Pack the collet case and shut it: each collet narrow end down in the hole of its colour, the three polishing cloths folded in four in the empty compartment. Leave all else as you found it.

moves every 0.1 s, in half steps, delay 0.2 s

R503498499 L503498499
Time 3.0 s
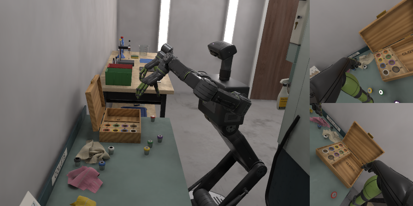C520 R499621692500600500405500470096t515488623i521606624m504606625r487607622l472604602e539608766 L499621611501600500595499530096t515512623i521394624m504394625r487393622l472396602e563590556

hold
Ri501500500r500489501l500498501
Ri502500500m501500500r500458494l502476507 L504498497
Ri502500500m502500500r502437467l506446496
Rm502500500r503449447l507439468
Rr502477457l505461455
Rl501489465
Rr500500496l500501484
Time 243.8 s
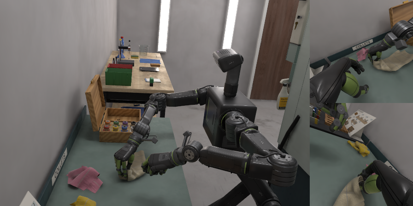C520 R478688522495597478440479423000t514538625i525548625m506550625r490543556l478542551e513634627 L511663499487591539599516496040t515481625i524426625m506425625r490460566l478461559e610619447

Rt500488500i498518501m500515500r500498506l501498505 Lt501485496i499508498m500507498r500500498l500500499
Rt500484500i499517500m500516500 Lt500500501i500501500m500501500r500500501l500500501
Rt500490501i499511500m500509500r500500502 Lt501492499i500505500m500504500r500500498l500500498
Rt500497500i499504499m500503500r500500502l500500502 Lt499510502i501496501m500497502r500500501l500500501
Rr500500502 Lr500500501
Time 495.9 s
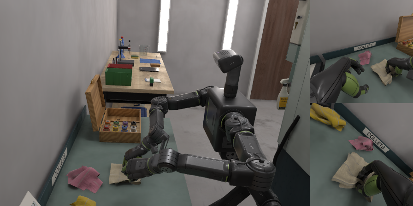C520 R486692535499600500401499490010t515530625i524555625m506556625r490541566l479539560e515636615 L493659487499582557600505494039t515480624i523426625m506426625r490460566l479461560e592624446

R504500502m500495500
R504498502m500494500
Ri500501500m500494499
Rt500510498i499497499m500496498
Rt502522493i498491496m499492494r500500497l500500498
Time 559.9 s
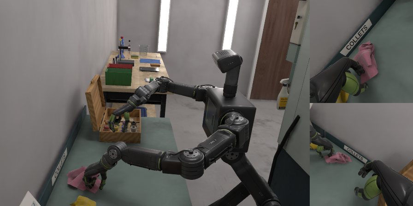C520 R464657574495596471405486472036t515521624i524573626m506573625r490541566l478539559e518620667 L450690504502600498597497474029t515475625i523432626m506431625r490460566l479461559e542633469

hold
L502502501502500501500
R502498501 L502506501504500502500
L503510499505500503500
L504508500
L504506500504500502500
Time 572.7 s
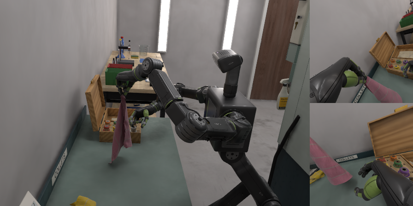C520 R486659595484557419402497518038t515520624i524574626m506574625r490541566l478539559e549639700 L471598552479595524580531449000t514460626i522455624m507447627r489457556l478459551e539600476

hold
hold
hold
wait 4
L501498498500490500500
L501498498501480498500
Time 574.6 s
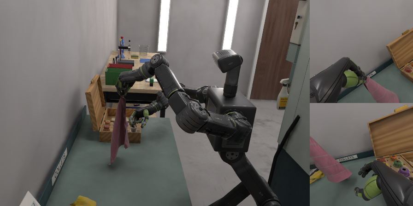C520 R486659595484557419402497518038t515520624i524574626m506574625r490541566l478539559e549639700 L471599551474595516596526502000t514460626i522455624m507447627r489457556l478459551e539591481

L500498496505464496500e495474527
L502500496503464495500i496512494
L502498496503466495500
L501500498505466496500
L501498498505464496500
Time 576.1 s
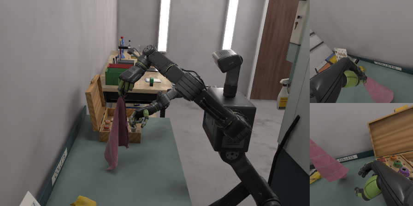C520 R486659596484557419402497518038t515520624i524574626m506574625r490541566l478539559e549638700 L470600549477597502552511585000t514460626i523456624m507447628r489457556l478459551e538571510

L502498496503486499500e502494522
hold
L504496497500498500500
hold
hold
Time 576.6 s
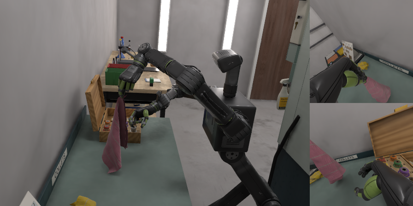C520 R486659596484557419402497518038t515520624i524574626m506574625r490541566l478539559e549639700 L469599549478598500539508592000t514460626i523456624m507447628r489457556l478459551e539569514

L501500498
hold
hold
hold
hold
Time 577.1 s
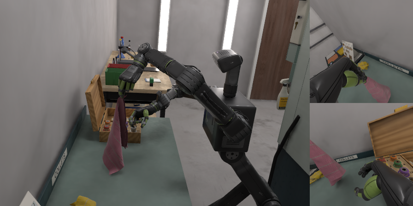C520 R486659596484557419402497518038t515520624i524574626m506574625r490541566l478539559e549638700 L469600549478598500539508592000t514460626i523456624m507447628r489457556l478459551e539569514

hold
hold
hold
hold
hold
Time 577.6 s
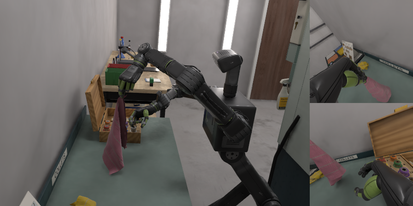C520 R486659596484557419402497518038t515520624i524574626m506574625r490541566l478539559e549638700 L469600549478598500539508592000t514460626i523456624m507447628r489457556l478459551e539569514

hold
hold
hold
hold
hold
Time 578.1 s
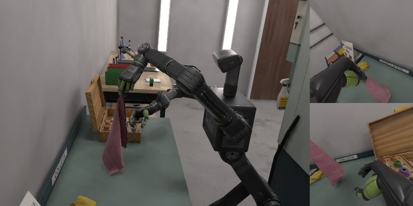C520 R486659596484557419402497518038t515520624i524574626m506574625r490541566l478539559e549638700 L469600549478598500539508592000t514460626i523456624m507447628r489457556l478459551e539569514

hold
hold
L515508501502502501500e510490494
L527518505504504500500e518484487
L531520505506504501500e515490481
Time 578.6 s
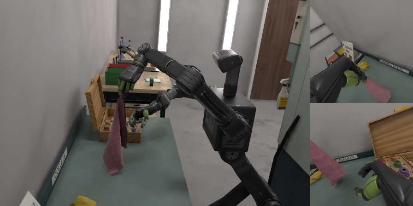C520 R486659596484557419402497518038t515520624i524574626m506574625r490541566l478539559e549638700 L469600549478598500539508592000t514460626i523456624m507447628r489457556l478459551e539569514

L529520505506504501500e509496480
L528522504504504500500e511492483
L528522504504502500500e516488488
L528522506504504500500e514492487
L530522507504506500500e509498484
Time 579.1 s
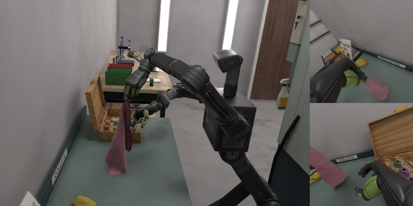C520 R486659595484557419402497518038t515520624i524574626m506574625r490541566l478539559e549638700 L477606551478597505543505590000t514460626i523456624m507447628r489457556l478459551e544565509

L528522506506506501500
L527522505507504499500
L527524505505504498500
L528524506504506500500
L528522506504506500500
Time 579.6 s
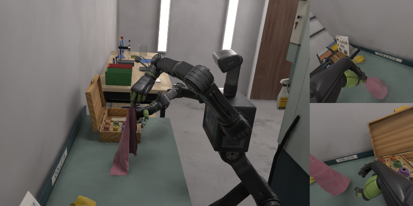C520 R486659596484557419402497518038t515520624i524574626m506574625r490541566l478539559e549638700 L483612553478597511546501589000t514460626i523456624m507447628r489457556l478459551e546565505

L527520505504506500500
L521518502504504500500
L515512501503504499500
L509504500
hold
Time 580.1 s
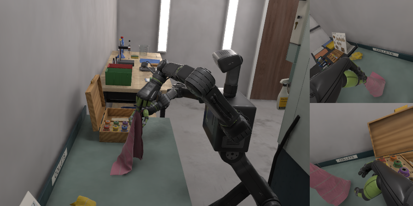C520 R486659596484557419402497518038t515520624i524574626m506574625r490541566l478539559e549638700 L490619555478596516551497586000t514460626i523456624m507447628r489457556l478459551e546567500

hold
hold
hold
L502498496
hold
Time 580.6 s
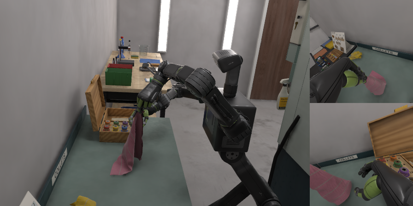C520 R486659596484557419402497518038t515520624i524574626m506574625r490541566l478539559e549638700 L491620556479596516551497586000t514460626i523456624m507447628r489457556l478459551e546567500

hold
hold
hold
hold
hold
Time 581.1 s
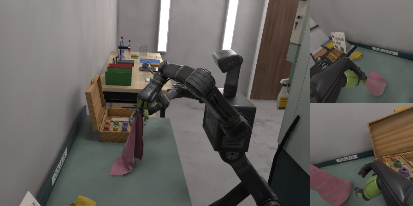C520 R486659596484557419402497518038t515520624i524574626m506574625r490541566l478539559e549639700 L491620555479596516551497586000t514460626i523456624m507447628r489457556l478459551e546567500

hold
hold
hold
hold
hold
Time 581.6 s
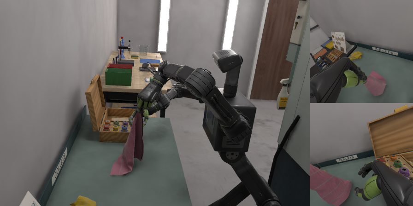C520 R486659596484557419402497518038t515520624i524574626m506574625r490541566l478539559e549639700 L491620555479596516551497586000t514460626i523456624m507447628r489457556l478459551e546567500

hold
hold
hold
R505496496505498498500t500503500i500497500m500497500 L499504490500502500500
R507496490513496498500t501506499i500497499m500497499 L495512484500504500500
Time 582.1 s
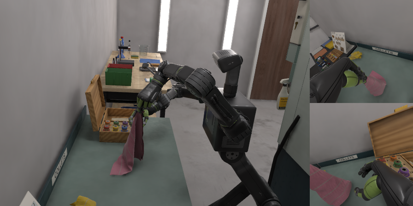C520 R486659596484557419402497518038t515520624i524574626m506574625r490541566l479539559e549639700 L491620555479596516551497586000t514460626i523456624m507447628r489457556l478459551e546567500

R509496487522494498500t500502500i500497500m500497500 L491520475497506501500
R511496483527492496500t501508499i500496499m500496499r500500499l500500499 L488524468497508501500
R513494484527492496500t500498500i500501500m500501500r500500501l501500500 L486526467497508501500
R513496484525492495500t500498500i500501500m500501500 L488524468497508501500
R511498483524494497500r500500501l500500501 L489524469496510500500
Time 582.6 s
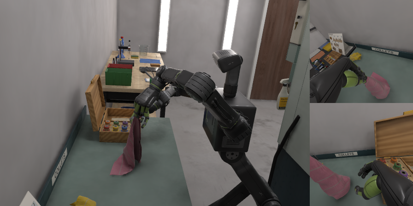C520 R489659593490572431401498512027t515527624i524569625m506569625r490541565l479539559e542634696 L487625549480597516556498583000t514460626i523456624m507447628r489457556l478459551e546570494

R510498481523494499500e463474471 L488524468496510500500
R511500479522492498500e464478469 L487524470497510501500e503514477
R510502478522492498500e467484468 L487526470497510501500
R510504478521494500500 L487524470497512501500
R510506478521494500500 L485526469496512500500
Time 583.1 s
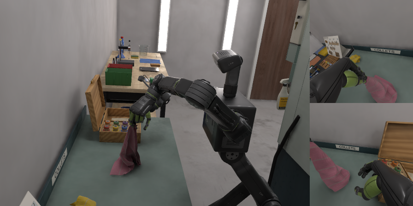C520 R491660589496585447400498504033t515523624i524571625m506571625r490540566l478539560e533629688 L483633541481597514564501577000t514460626i523456624m507447628r489457556l478459551e546575487

R510506478521492500500 L487524470496510500500
R509504480521492500500 L487524470496510500500
R509506480521494500500 L487524470496512503500
R510506478521494500500 L487524470496512503500
R511508476521492500500 L487522470496512500500
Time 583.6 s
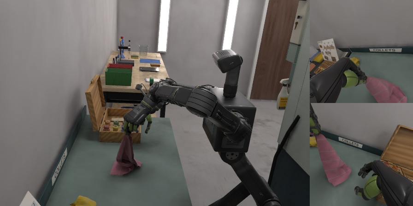C520 R493662583500594465400499497033t515523624i524571625m506571625r490540566l478539560e524625678 L479640533483598513572504569000t514460626i523456624m507447628r489457556l478459551e547580480

R512510474521492500500 L485522469496512500500
R512516470521492500500 L485522469496514500500
R512518465521492500500 L485522469495518502500
R513522464521492500500 L485520469496518503500
R512520465520492502500 L487518470496516503500
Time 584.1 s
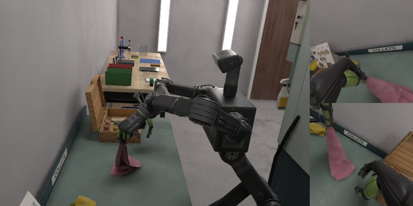C520 R496667576502599484401501490033t515523624i524571625m506571625r490540566l478539560e517622664 L474647524484598511581506558000t514460626i523456624m507447628r489457556l478459551e549586473

R510516473515494501500 L490514476496512503500
R506510485509496500500 L494508485497508501500
R505504496504498500500
L501498503500502500500
hold
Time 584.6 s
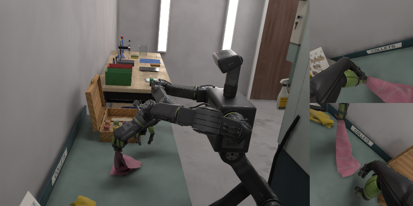C520 R498671570502600497401502485033t515523624i524571625m506571625r490540566l478539560e514621653 L471651518485598510586508550000t514460626i523456624m507447628r489457556l478459551e551590469

hold
hold
hold
L503498504
R501498503 L502496505
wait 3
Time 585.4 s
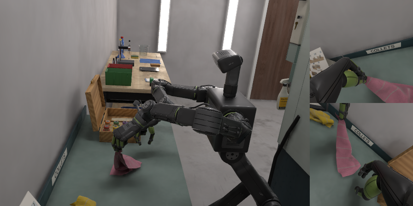C520 R498671570502600496401502485033t515523624i524571625m506571625r490540566l478539560e514621653 L471651519485598511587508549000t514460626i523456624m507447628r489457556l478459551e551590469

R499508490500496500500t500503500m500499500 L502500501498502499500
R496520478502494501500t501507499i500497500m500497499r500500498l501500498 L501502498498504499500
R497524471502494501500t500502500i500499500m500499500r500500499l501500500 L501504498498506499500
R496524470502492501500t500498500r500499500 L502504496e504498497
R496524470502492501500m500501501r500500501l500500501 L502504496499504502500
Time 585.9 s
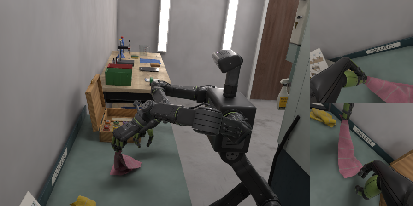C520 R497674567502600497402502482027t516527624i524569625m506569624r490541565l479539559e513622651 L471651519485598510588508548000t514460626i523456624m507447628r489457556l478459551e551591469

R496524473502494501500 L501502498499506502500
R496524473503492499500 L501504498498506499500
R496524473502492501500 L501502498498506499500
R496526478500494500500 L500504500498506499500
R496530482 L501506498498508499500
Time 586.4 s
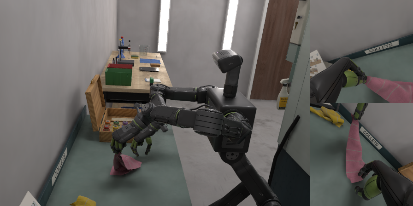C520 R495682558502600500403502474031t515524624i524570625m506570625r490540566l479539560e512626642 L471653517486599510590508542000t514460626i523456624m507447628r489457556l478459551e552591468

R496532486 L499506497498510499500
R498532492 L499504497497512501500
R499530497 L501504498497510501500
R499522502 L503502499500506500500
R501514503 L502500501500504500500
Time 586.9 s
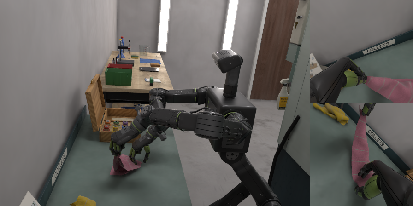C520 R494691554503600500404503473031t515524624i524570625m506570625r490540566l479539560e512631638 L470655516487599509594509534000t514460626i523456624m507447628r489457556l478459551e553593466

R502508501 L502500501
L502500501500502500500
hold
Ri500502501m500502501
hold
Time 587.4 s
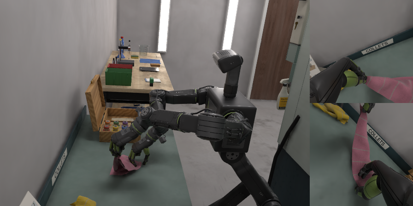C520 R494692554502600500404502473030t515524624i523568625m506569625r490540566l479539560e512632638 L470656516488599510595508532000t514460626i523456624m507447628r489457556l478459551e553594465

Rt500504501i500498501m500497501
R503506504502500501500i501497501m500496501
R503506504501500503500t500504500i501496500m500495500
Rt500506500i500495500m500495500
R503506504499498502500i500495500m500495500
R501506503t500504500i500496500m500495500
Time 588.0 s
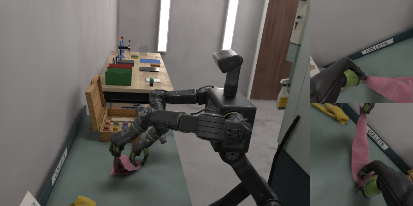C520 R493692554500600499404499473020t515529624i524564625m506563625r490540566l479539560e512632638 L470656516488599510595508532000t514460626i523456624m507447628r489457556l478459551e553594465

R501506503t500505500i500495500m500495500
R501504503t500505500i500496500m500495500
R499504502t500506499i500496500m500495500
R499504502t500506499i500496500m500495500
R499504502t500506499i500496500m500495500
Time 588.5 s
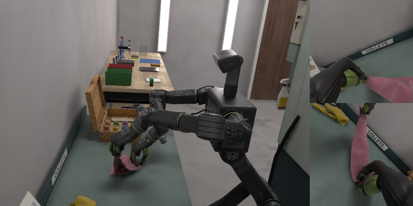C520 R492692554499600499404498473006t515535625i524556625m506555625r490540566l479539560e512632638 L470656516488599510595508532000t514460626i523456624m507447628r489457556l478459551e553594465

R501504503i500496500m500495500
R501504503t500505500i500496500m500495500
Rt500501500i500496500m500499500
Ri500495499
Rt500511497i499497499m499496498
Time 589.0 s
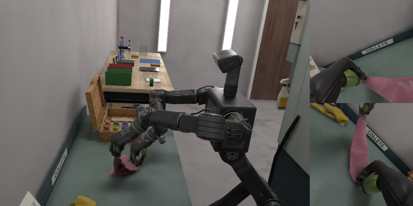C520 R491692554499600499404498473000t515536626i524551626m507551626r490540566l479539560e512632638 L470656516488599510595508532000t514460626i523456624m507447628r489457556l478459551e553594465

Rt502524491i497492496m499490495r500500497l500500498
Rt503535485i496487494m498485492
R503502504t504537482i496485492m498484490r500500497l501500497
R503498504i495485493m497484491r500500497l501501497
R502488505r500500497
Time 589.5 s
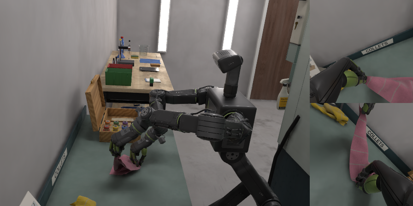C520 R491692554499600499404499473000t515536625i525549625m507550625r490540563l479539558e512632638 L470656516488599510595508532000t514460626i523456624m507447628r489457556l478459551e553594465

R501478507497500501500r500500497l500500498
R500470509495498502500r500500497l500500498
R499468511494498503500t505536482i499484492l500500498
R500470509494498503500r500501497l500501498
R500470509493498501500l500501498
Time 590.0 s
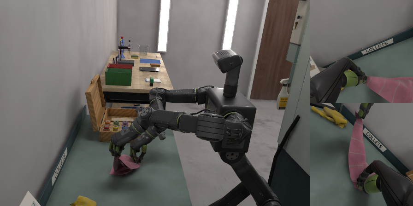C520 R491688555498600497404497472000t514537625i520550625m507549625r490540559l479540554e512630640 L470656516488599510595508532000t514460626i523456624m507447628r489457556l478459551e553594465

R498472508496496500500i497487493l500501498
R500476509496498500500i497488494r499501499
R502484505l500501499
R501492503499500502500r500501499
Ri498487494r500502499
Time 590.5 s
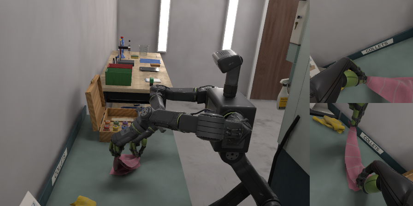C520 R490681556498600492405495470000t514538625i521547624m507550625r490542557l478541551e512627646 L470656516488599510595508532000t514460626i523456624m507447628r489457556l478459551e553594465

hold
hold
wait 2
R501490507498500499500 L500490504500502500500
R498480512i497489494 L499484506498504499500
R495474518497500501500 L498478508497504501500
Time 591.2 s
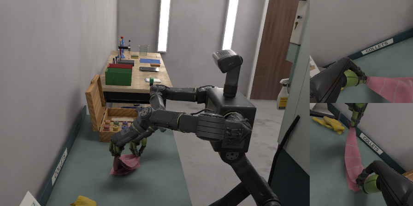C520 R490681556497600492405495470000t514538625i522546624m507550625r490543556l478542551e512627646 L470656516488599510595508531000t514460626i523456624m507447628r489457556l478459551e553594465

R497474519496500500500 L498478508497506501500
R496472520496500500500t505535483 L498476508498506499500
R494468519496500500500 L498474508498506499500
R493464521 L498472508498508499500
R489462524496500500500m497484491 L498470508498508499500
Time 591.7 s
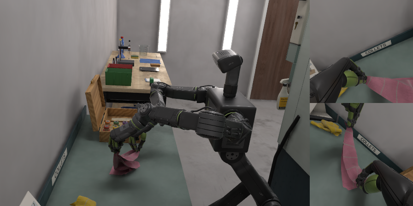C520 R488674561497599488405494471000t514538625i523546624m507550625r490543556l478542551e513623652 L469651517489599509596508526000t514460626i523456624m507447628r489457556l478459551e553592466

R487458527496500500500 L498468508499508502500
R484452530496500500500 L497466510497508501500
R481444531496500500500 L496462512498508499500e499482511
R477440533496500500500 L497462514498510499500
R472434535496502500500 L497460514496510500500
